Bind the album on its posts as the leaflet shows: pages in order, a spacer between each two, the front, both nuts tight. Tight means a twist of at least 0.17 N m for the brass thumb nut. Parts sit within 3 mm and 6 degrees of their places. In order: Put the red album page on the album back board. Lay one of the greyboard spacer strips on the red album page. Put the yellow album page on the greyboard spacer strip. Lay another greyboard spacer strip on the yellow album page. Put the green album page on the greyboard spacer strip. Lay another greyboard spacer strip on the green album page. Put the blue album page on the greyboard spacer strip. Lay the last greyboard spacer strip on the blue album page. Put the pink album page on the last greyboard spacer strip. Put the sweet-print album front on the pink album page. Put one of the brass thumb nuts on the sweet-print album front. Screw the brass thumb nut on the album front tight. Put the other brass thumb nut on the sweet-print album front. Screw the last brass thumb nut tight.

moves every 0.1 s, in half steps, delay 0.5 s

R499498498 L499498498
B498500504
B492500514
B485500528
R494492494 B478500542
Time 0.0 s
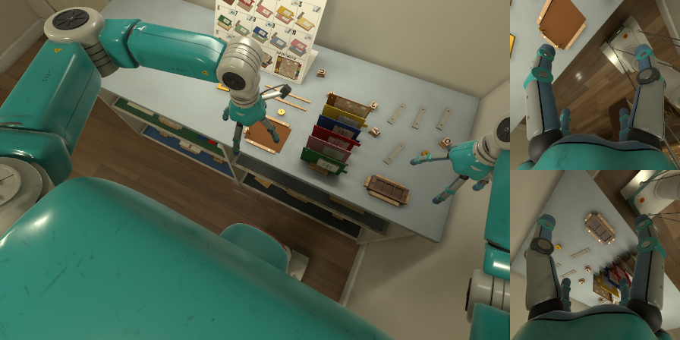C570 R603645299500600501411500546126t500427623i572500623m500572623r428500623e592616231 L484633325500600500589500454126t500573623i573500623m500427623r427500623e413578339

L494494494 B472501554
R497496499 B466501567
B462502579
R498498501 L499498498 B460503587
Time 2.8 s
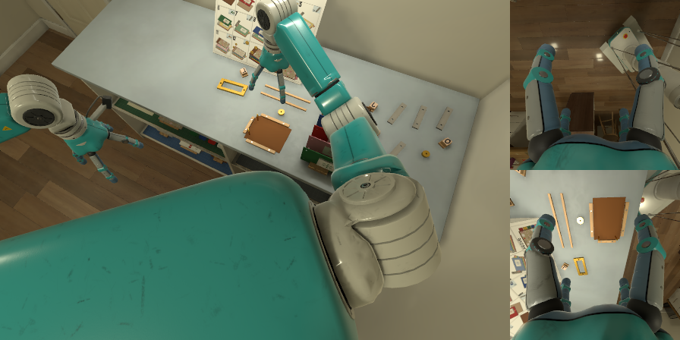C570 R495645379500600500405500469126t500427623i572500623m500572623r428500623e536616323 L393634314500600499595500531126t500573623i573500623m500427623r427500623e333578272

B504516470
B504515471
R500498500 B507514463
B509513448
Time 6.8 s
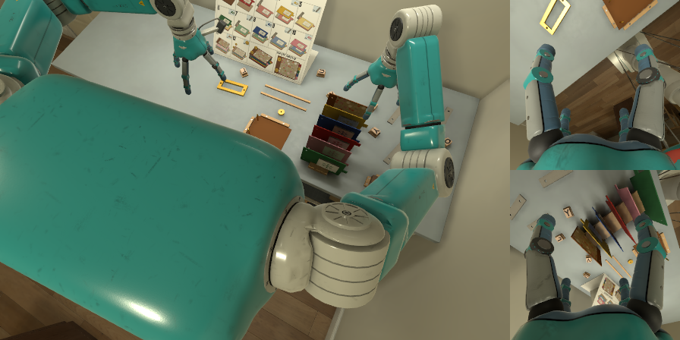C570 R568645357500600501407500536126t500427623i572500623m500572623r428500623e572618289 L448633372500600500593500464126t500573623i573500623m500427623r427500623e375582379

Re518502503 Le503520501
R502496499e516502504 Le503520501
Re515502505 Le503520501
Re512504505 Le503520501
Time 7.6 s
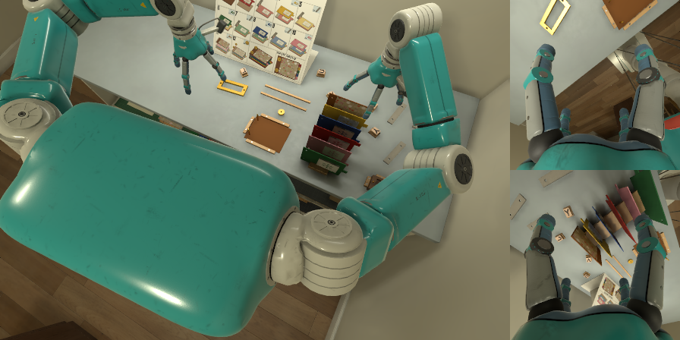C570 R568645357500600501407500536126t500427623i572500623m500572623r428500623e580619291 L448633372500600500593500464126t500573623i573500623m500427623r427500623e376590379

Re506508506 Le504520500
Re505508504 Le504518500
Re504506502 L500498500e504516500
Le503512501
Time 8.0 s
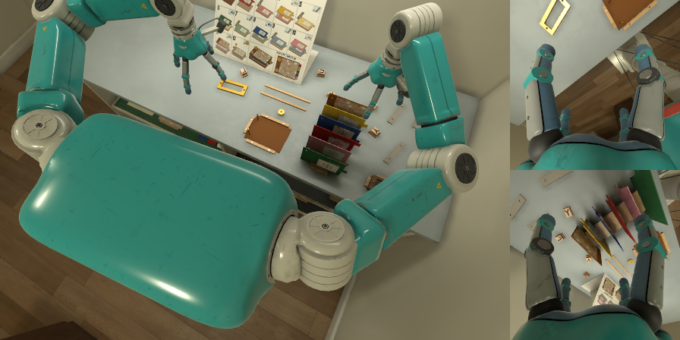C570 R568645357500600501407500536126t500427623i572500623m500572623r428500623e583620292 L448633372500600500593500464126t500573623i573500623m500427623r427500623e377596380

R499498498e501502502 Le503510501
Re503502501 Le501508502
R499500498
L499500498
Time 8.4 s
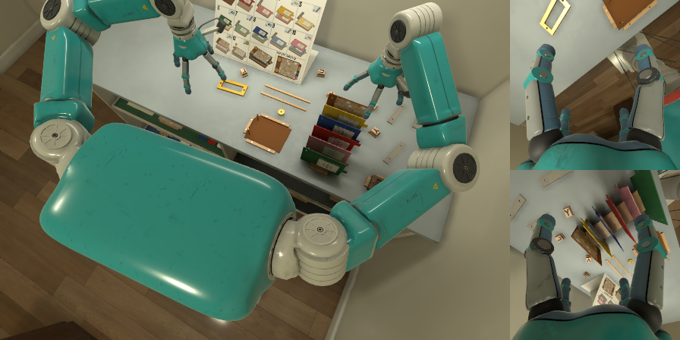C570 R568645357500600501407500536126t500427623i572500623m500572623r428500623e584621293 L448633372500600500593500464126t500573623i573500623m500427623r427500623e378599379

hold
hold
hold
hold
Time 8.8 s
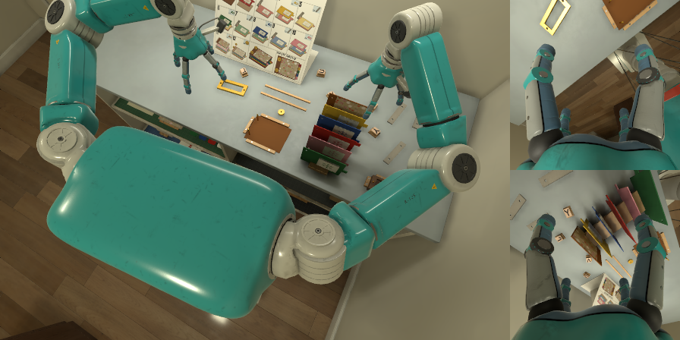C570 R568645357500600501407500536126t500427623i572500623m500572623r428500623e585621293 L448633372500600500593500464126t500573623i573500623m500427623r427500623e379601380

Li505500498r495500498
Li512500494r488500494
Li516500491r484500491
hold
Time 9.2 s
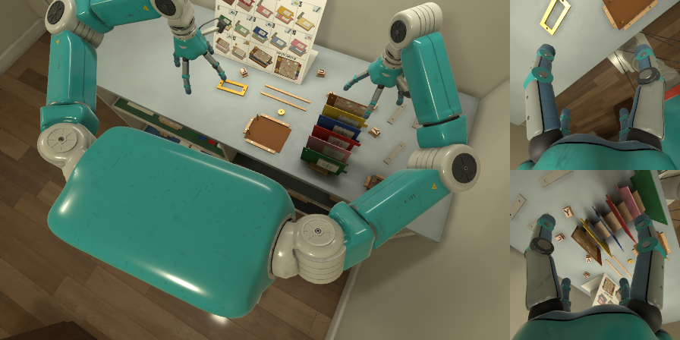C570 R568645357500600501407500536126t500427623i572500623m500572623r428500623e585621293 L448633372500600500593500464126t500573623i573500623m500427623r427500623e379601380

Li511500492r489500492
Li509500493r491500493
Li507500494r493500494
hold
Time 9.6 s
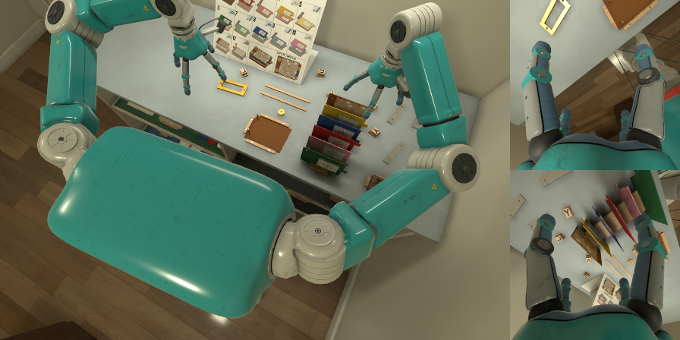C570 R568645357500600501407500536126t500427623i572500623m500572623r428500623e585621293 L448633372500600500593500464126t500573623i583500618m500427623r417500618e379601380

R499500494499504503500t500506500i494500500m500494500r506500500 L497502499500492500500t500496500m500504500
R494510485501520509500t500512500i488500500m500488500r512500500e513496478 L492520507500472500500t500490503i499500501m500516504r501500501e483486494
R489522474501538521500t500511500i489500500m500489500r511500500e526490454 L486540515500448500500t500497500i501500500m500503500r499500500e471492494
R484534461501554530500t500509499i490500499m500490499r510500499e535488430 L479558524500424500500t500489502i498500502m500517503r502500502
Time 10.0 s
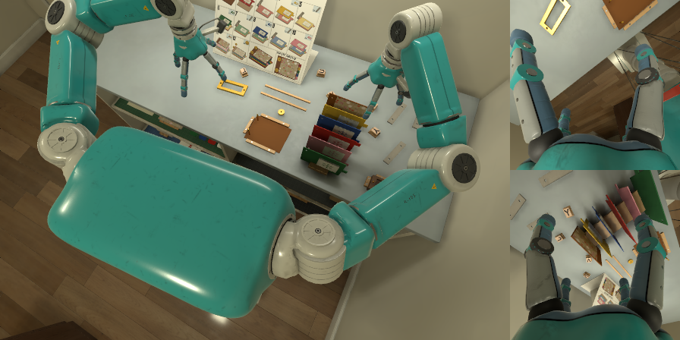C570 R568645357500600501407500536126t500427623i572500623m500572623r428500623e585622293 L448633372500600500593500464126t500573623i594500610m500427623r406500610e379601380

R479542452501564537500t500506500i490500500m500490500r510500500e536504416 L475572529500410500500t500504498i500500501m500495498r500500501
R477548449501570541500t500505500i489500500m500489500r511500500e531526407 L473578532502402499500t500504499i501500500r499500500
R478550450500568539500t500505500i488500500m500488500r512500500e523542405 L473576530502404499500t500506498
R481558453500562535500t500506500i489500500m500489500r511500500e515546407 L473576530500402500500
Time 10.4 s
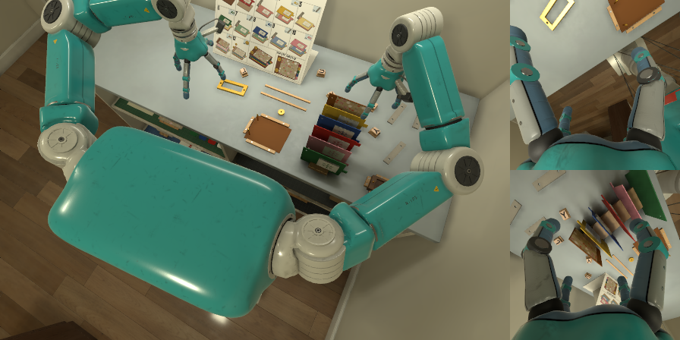C570 R567648355493600501413493549111t500438624i562500624m500562624r438500624e587621289 L446638374500600500599500483116t500566625i596500609m500436625r404500609e375600379

R485562463500548528500t500508500i489500500m500489500r511500500 L475572529500408500500
R492550482500526516500t500508500i488500500m500488500r512500500 L481556523500428500500
R497532495t500509500i488500500m500488500r512500500 L486538515500450500500
R499514498t500508500i488500500m500488500r512500500 L492518507502474499500
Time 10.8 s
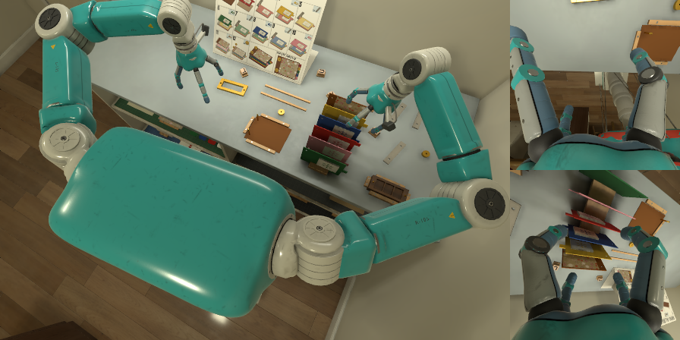C570 R562658345468594512451473583091t500445623i550500623m500550623r450500623e594625270 L441654381500600500586500550122t500568624i596500609m500433624r404500609e368606378

R499502498500500500500t500512500i487500500m500487500r513500500
Rt500512500i494500500m500494500r506500500
Rt500512500i494500500m500494500r506500500
Rt500512500i496500500m500496500r504500500
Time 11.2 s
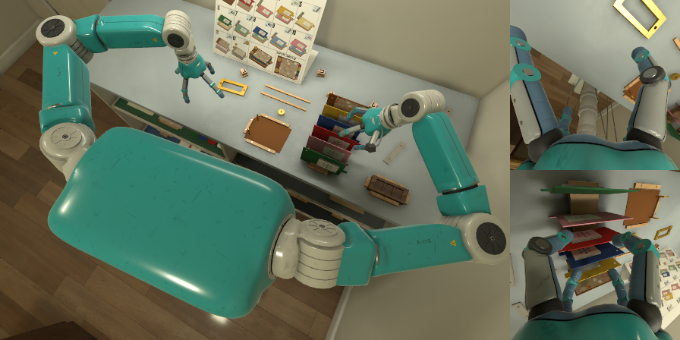C570 R559668341460589520475468592072t500453623i538500623m500538623r462500623e595630260 L437666385500600499551501586123t500569623i596500608m500432623r404500608e365611378

Rt500505498i489500496m500489496r511500496
Rt500500499i498500500m500498500r502500500
Rt500505498i493500497m500493497r507500497
Rt500515495i483500492m500483492r517500492
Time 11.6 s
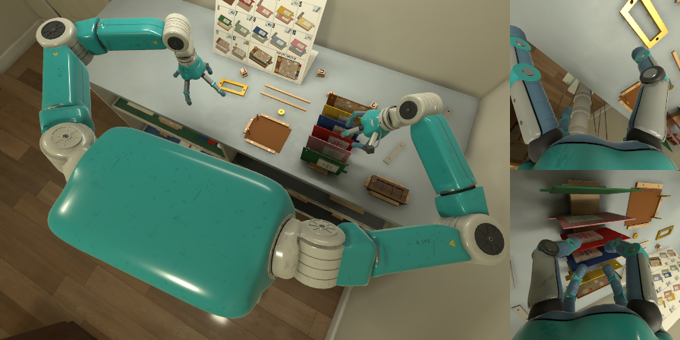C570 R559669341459589520476468592046t500467623i527500624m500527624r473500624e595631259 L437668386500600500545500590124t500569623i596500608m500432623r404500608e364612377

Rt500523489i472500482m500472482r528500482
Rt500498502i508500503m500508503r492500503
hold
R499496498t500488506 L499496498
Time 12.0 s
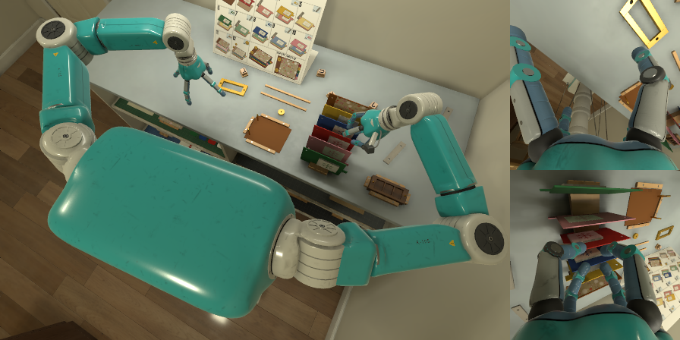C570 R559669341459589520475468592032t500474622i520500622m500520622r480500622e595631259 L437668386500600500545500589124t500569623i596500608m500432623r404500608e364612377

R499494498 L499494498
hold
hold
R501498497 L499498498
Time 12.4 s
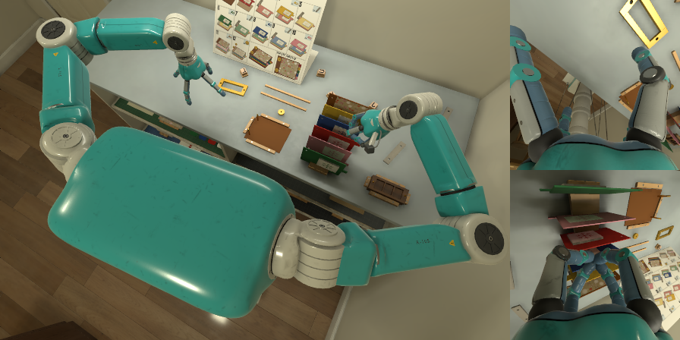C570 R559669341459589520475468592020t500482621i515500620m500515620r485500620e595631259 L437668386500600500545500589124t500569623i596500608m500432623r404500608e364612377

hold
R500512500
R503532505
R503542505
R502540503
R500536500
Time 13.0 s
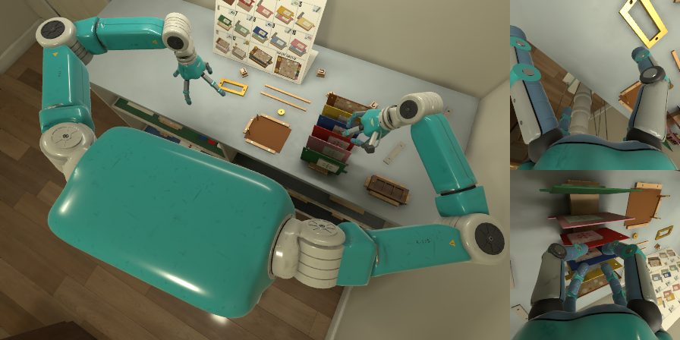C570 R559669340459589520475468592032t500477623i523500623m500523623r477500623e595631259 L437667386500600500545500589124t500569623i596500608m500432623r404500608e364612377

R499532498
R499522498
hold
hold
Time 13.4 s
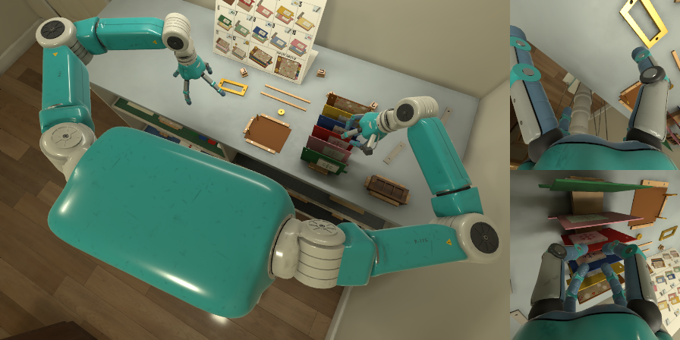C570 R560675341459589520475468592032t500477623i523500623m500523623r477500623e594634259 L437668386500600500545500589124t500569623i596500608m500432623r404500608e364612377

Rt500501500i499500500m500499500r501500500
Rt500505500i495500500m500496500r504500500
hold
Rt500505500i495500500m500495500r505500500
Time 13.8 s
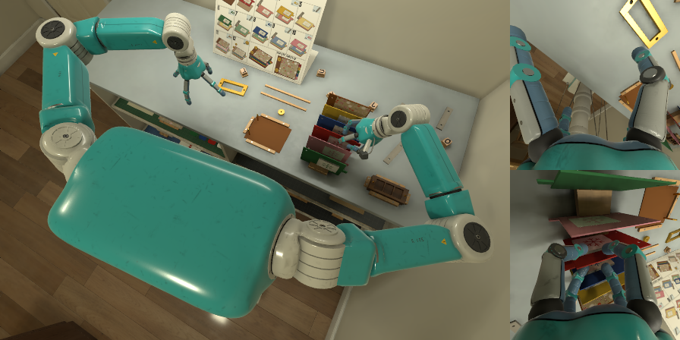C570 R560682342459589520475468592032t500477623i523500623m500523623r477500623e593637259 L437667386500600500545500589124t500569623i596500608m500432623r404500608e364612377

Rt500505500i495500500m500495500r505500500
Rt500504500i495500500m500495500r505500500
Rt500505500i495500500m500495500r505500500
Rt500505500i495500500m500495500r505500500
Rt500505500i495500500m500495500r505500500
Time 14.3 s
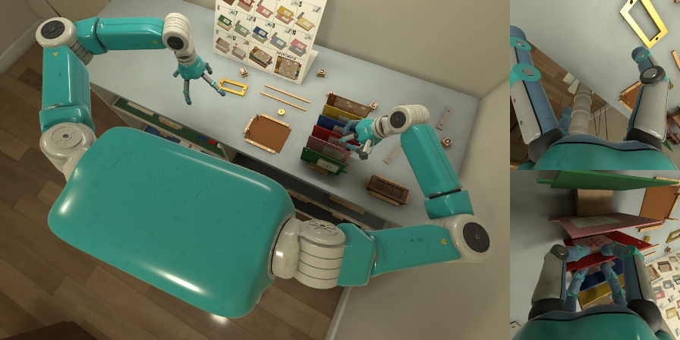C570 R560682342459589520475468592026t500481623i520500623m500520623r480500623e593637259 L437667386500600500545500589124t500569623i596500608m500432623r404500608e364612377

Rt500505500i495500500m500495500r505500500
Rt500505500i494500500m500495500r505500500
Rt500502500i494500500m500494500r506500500
Ri497500499m500498499r502500499
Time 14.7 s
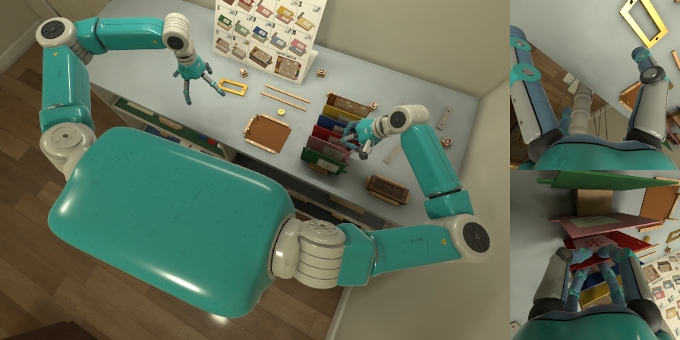C570 R560682342460589520475468592014t500487623i514500623m500514623r486500623e593637259 L437667386500600500545500589124t500569623i596500608m500432623r404500608e364612377

Rt500505497i493500496m500493496r507500496
Rt500509495i487500492m500488492r513500492
Rt500511493i484500489m500484490r516500490
Ri485500490m500485491
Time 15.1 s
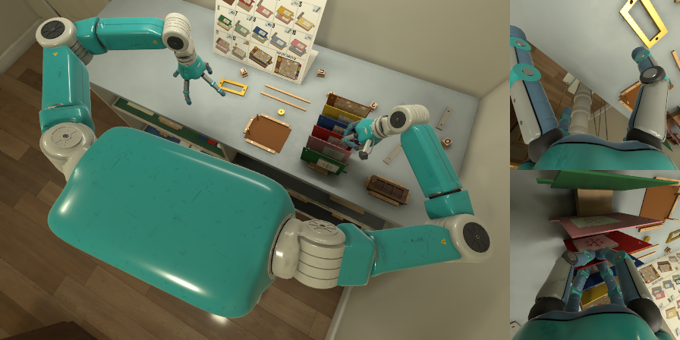C570 R560682342460589520475468592005t500492624i509500624m500510624r490500624e593637259 L437667386500600500545500589124t500569623i596500608m500432623r404500608e364612377

Rm500486492
Rr514500492
hold
hold
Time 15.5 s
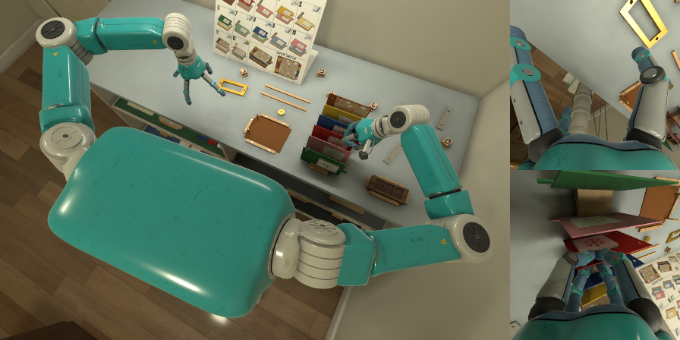C570 R560682342460589520475468592002t500493623i508500623m500508623r492500623e593637259 L437668386500600500545500589124t500569623i596500608m500432623r404500608e364612377

R499482498
R499466498
R495444503
R483430507 L502496496
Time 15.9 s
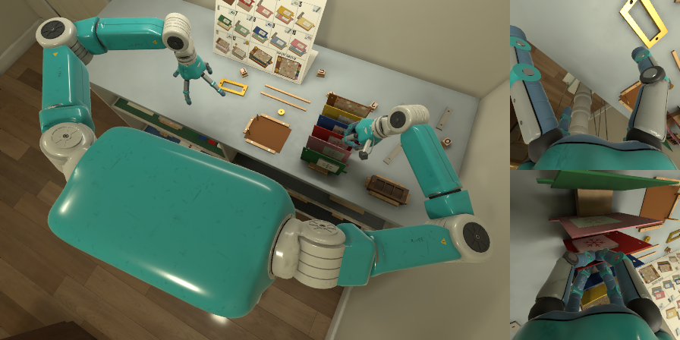C570 R560682342460589520475468592002t500493623i507500623m500508623r492500623e593637259 L437667386500600500545500589124t500569623i596500608m500432623r404500608e364612377

R460420519 L520490483507500496500
R438420530 L543482470517500493500
R423424539493500504500 L567474453525500487500
R417436540485500506500 L584468441532500483500
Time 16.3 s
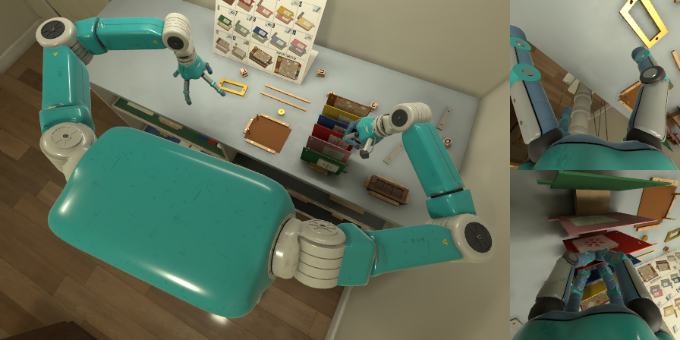C570 R560678342460589520475468592002t500493623i507500623m500508623r492500623e594635260 L437667386500600500545500589124t500569623i596500608m500432623r404500608e364612377

R415454541471500515500 L591466437534500482500
R419474539458500523500 L591466437534500482500
R426490537448500526500 L592466436534500482500
R435502532448500526500 L591466437534500482500e623478492
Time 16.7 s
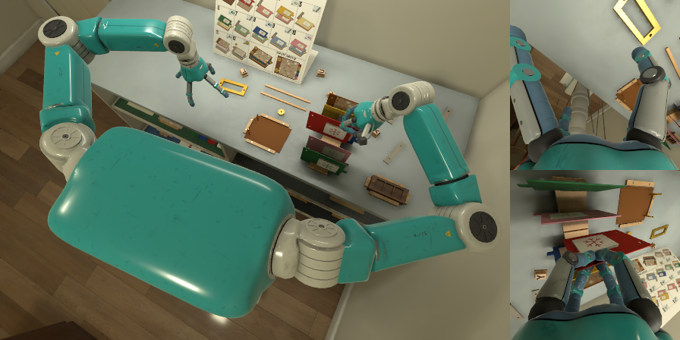C570 R550661347459589520476469592001t500493623i507500623m500508623r492500623e592631272 L443665382504600508544491589124t500569623i596500608m500432623r404500608e370611379

R437506528448500526500 L592466436535500484500e627474483
R440506524450500525500 L593470438534500482500e627478471
R451506520458500520500 L597484447529500485500e623488460
R465498516474500515500 L598494461522500489500
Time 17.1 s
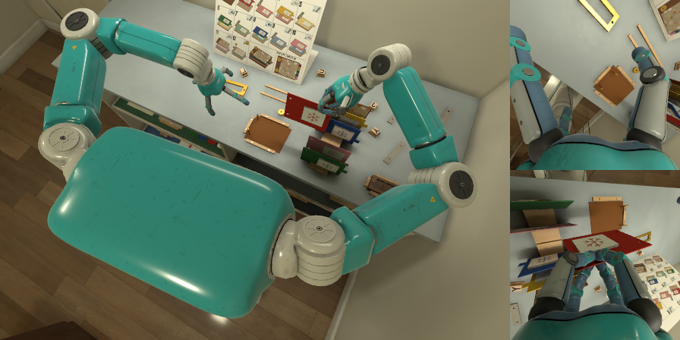C570 R532653355448585498478489597001t500493623i507500623m500508623r492500623e582630294 L463658369517593533542463583124t500569623i596500608m500432623r404500608e390608381

R482502506488500507500i486499491r514499492 L579508472513500495500
Ri486499491r514499492 L556510485
Ri486499491r514499492 L527508495
R499496498500502500500i486499492r514499492
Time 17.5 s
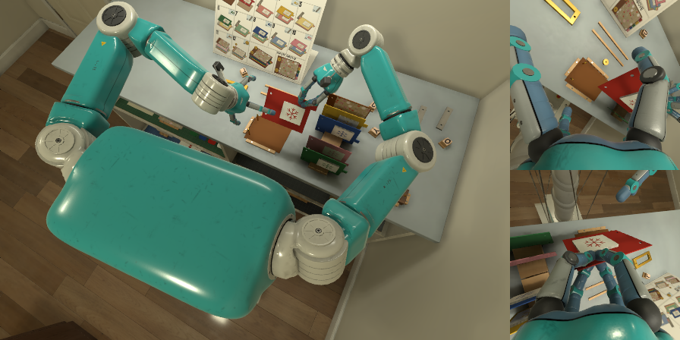C570 R520655360435570470477520595002t500493623i507500623m500508623r492500623e571632307 L480653358526581552536442573124t500569623i596500608m500432623r404500608e411605377

Ri486499492r514499492
R499498498500500500500i486498491r514498492
R499498498i485498491r514498492
Ri485498491r514498492
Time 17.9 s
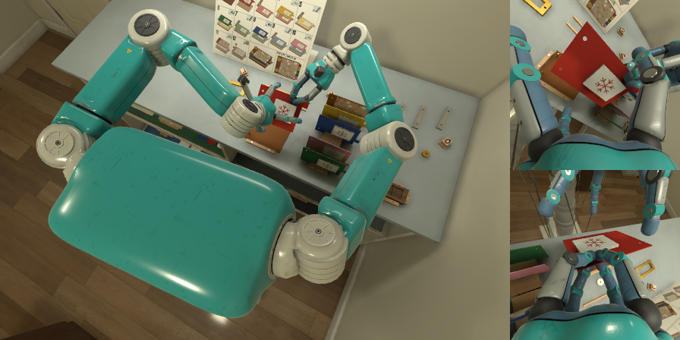C570 R515655362431561462475530592001t500493623i507500623m500508623r492500623e566634312 L498654352530574561533432566124t500569623i596500608m500432623r404500608e430605369

Ri486498491r514498492
Ri486498491r514498492
Ri486498491r514498492
Ri486498491r514498492
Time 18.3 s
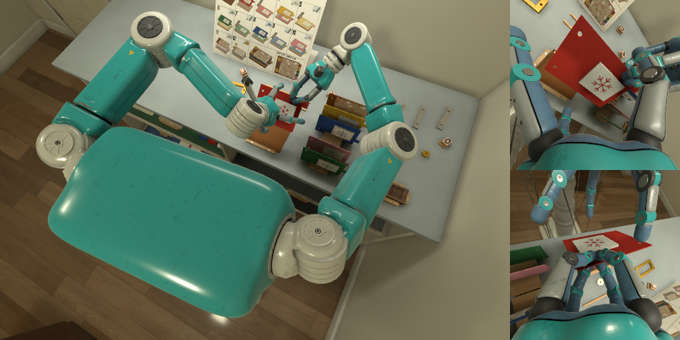C570 R516655362430561462476530592001t500493623i507500623m500508623r492500623e566634312 L499654353530574561533432566124t500569623i596500608m500432623r404500608e430605369

Ri486498491r514498492 L500500500
Ri486498492r514498492 L504512507501500497500
Ri486498492r514498492 L509526515502500496500
Ri486498492r514498492 L511528519
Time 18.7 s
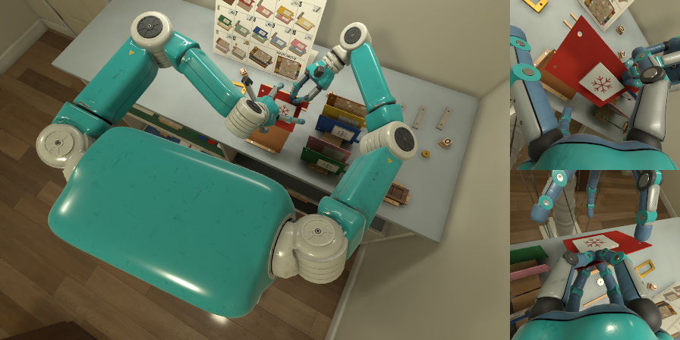C570 R515655362430561462476530592001t500493623i507500623m500508623r492500623e566634312 L499654353530574561533432566124t500569623i596500608m500432623r404500608e430605369

Ri485498491r514498492 L509524515503500498500
Ri485498491r514498492 L508520514
Ri485498491r514498492 L508516514
Ri485498491r514498492 L505508509
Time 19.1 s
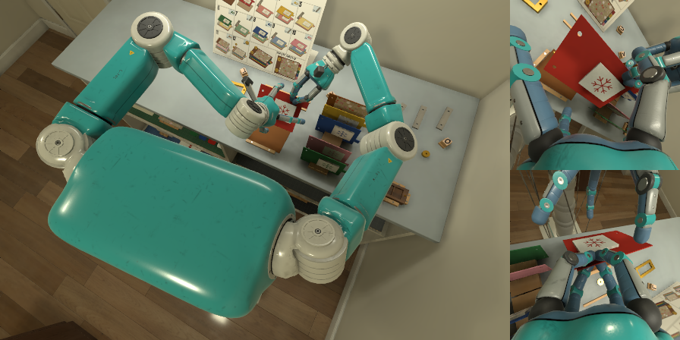C570 R515655362430561462476530592001t500493623i507500623m500508623r492500623e566634312 L499656354531573561532432566124t500569623i596500608m500432623r404500608e429607369

Ri485498491r514498492
Ri485498491r514498492 L499498498
Ri485498491r514498492 Lt500495500m500504500
Ri485498491r514498492 Lt500494500
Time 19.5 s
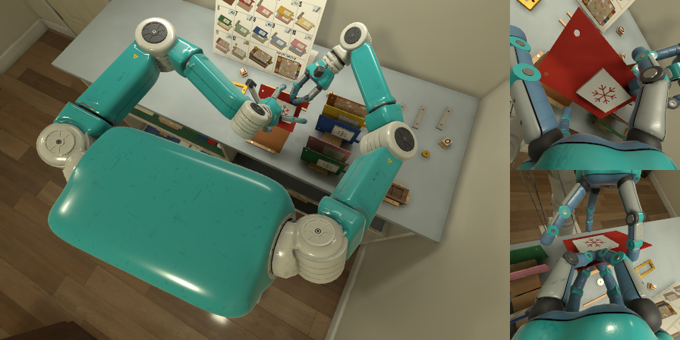C570 R515655362430561462476530592001t500493623i507500623m500508623r492500623e566634312 L502662358532572562531430565124t500569623i596500608m500432623r404500608e429610370

Ri485498491m501487492r514498492 Lt500495500m500504500
Ri485498491m501487492r514498492 Lt500497500m500504500
Ri485498491m501487492r514498492 Lt500498500m500504500
Ri485498491r514497492 Lt500498500m500504500
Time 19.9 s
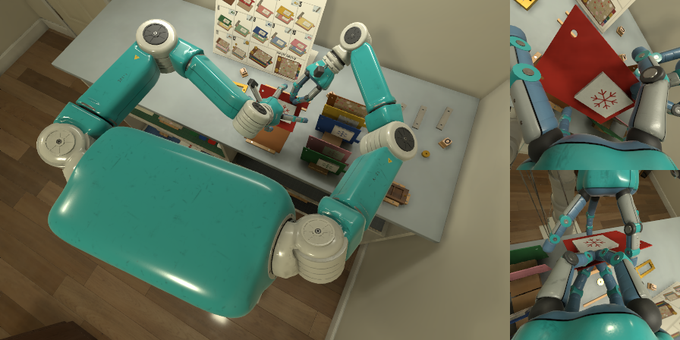C570 R515655362430561462476530592001t500493623i507500623m500508623r492500623e566634312 L502663359532572562531430565123t500569623i596500608m500432623r404500608e429610370

Ri485497491r514497492 Lt500498500m500504500
Ri485497491r514497492 Lt500497500m500504500
Ri485497491r514497492 Lt500497500m500504500
Ri485497491m501487493r514497492 Lt500497500m500504500
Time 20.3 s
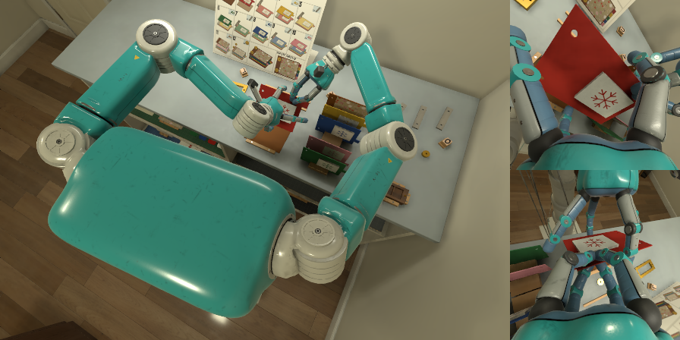C570 R516655362430561462476530592001t500493623i507500623m500508623r492500623e566634312 L502663359532572562531430565111t500562623i596500608m500438624r404500608e429610370

Ri485497491m501487493r514497492 Lt500500501m500502500
Ri485497491m501487493r514497492 Lt500496501i497500503m500508501r503500503
Ri485497491r514497492 Lt500495501i495500504m500509501r505500504
Ri485497491m501487492r514497492 Lt500493500i495500504m500510501r505500504
